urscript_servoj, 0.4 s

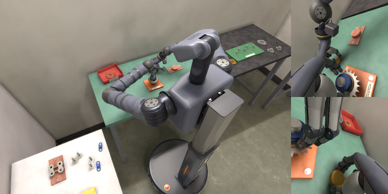R joints 87 44 -113 87 97 -28 -12, 589 -170 16, -1 0 -100, 64 77 0, 36, tips 15 21 124, 24 73 125, 6 73 125, -10 40 64, -21 39 57. L joints 69 18 -81 105 48 -66 38, 479 -85 91, 1 0 -100, -65 76 0, 50, tips 16 -14 125, 24 -79 125, 6 -80 126, -10 -42 57, -22 -40 52. Torso joints 730. Base. Camera -281 502 1031, 52 -35 -78, -58 -81 -3
servoj([1.5120, 0.7623, -1.9805, 1.5186, 1.6958, -0.4845, -0.2147]) # right
rq_move(158) # right
set_thumb([0.015, 0.021, 0.124]) # right
set_index([0.024, 0.073, 0.125]) # right
set_middle([0.006, 0.073, 0.125]) # right
set_ring([-0.010, 0.040, 0.064]) # right
set_little([-0.021, 0.039, 0.057]) # right
servoj([1.1987, 0.3152, -1.4213, 1.8267, 0.8442, -1.1571, 0.6552]) # left
rq_move(121) # left
set_thumb([0.016, -0.014, 0.125]) # left
set_index([0.024, -0.079, 0.125]) # left
set_middle([0.006, -0.080, 0.126]) # left
set_ring([-0.010, -0.042, 0.057]) # left
set_little([-0.022, -0.040, 0.052]) # left
set_torso([0.730])
set_base([0.000, 0.000, 0.0000])

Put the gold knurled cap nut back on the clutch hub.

servoj([1.5132, 0.7635, -1.9798, 1.5198, 1.6960, -0.4856, -0.2145]) # right
rq_move(201) # right
set_thumb([0.016, 0.041, 0.119]) # right
set_index([0.023, 0.063, 0.123]) # right
set_middle([0.006, 0.063, 0.122]) # right
set_ring([-0.009, 0.040, 0.059]) # right
set_little([-0.021, 0.039, 0.054]) # right
servoj([1.2312, 0.3119, -1.3945, 1.8467, 0.8771, -1.2003, 0.6675]) # left
rq_move(108) # left
set_thumb([0.015, -0.010, 0.125]) # left
set_index([0.024, -0.083, 0.125]) # left
set_middle([0.006, -0.084, 0.126]) # left
set_ring([-0.010, -0.043, 0.063]) # left
set_little([-0.022, -0.039, 0.058]) # left
set_base([0.000, 0.000, 0.0002])
